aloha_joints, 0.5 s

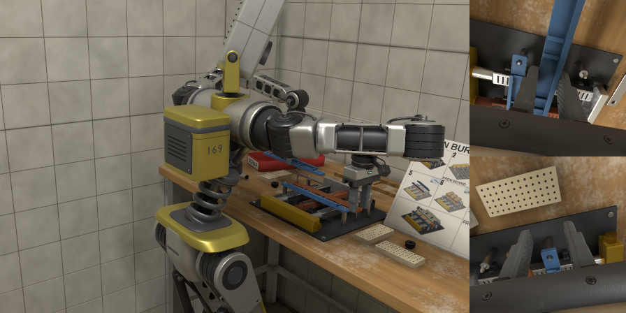R joints 107 67 -116 132 -92 78 -26, 323 -245 84, 0 0 -100, -100 0 0, 39. L joints 106 30 -106 114 -81 78 -9, 375 79 122, 0 0 -100, 100 0 0, 23. Torso joints 424. Base. Camera -728 -1010 602, 59 75 -29, 79 -61 3
[1.842, 0.524, -1.842, 1.981, -1.409, 1.358, -0.160, 0.21, 1.866, 1.164, -2.021, 2.301, -1.603, 1.366, -0.457, 0.36, 0.424, 0.000, 0.000, 0.000]

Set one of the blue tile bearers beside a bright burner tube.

[1.844, 0.940, -1.945, 2.206, -1.536, 1.361, -0.307, 0.00, 1.833, 0.734, -1.888, 2.234, -1.500, 1.341, -0.111, 0.36, 0.425, 0.000, 0.000, 0.000]
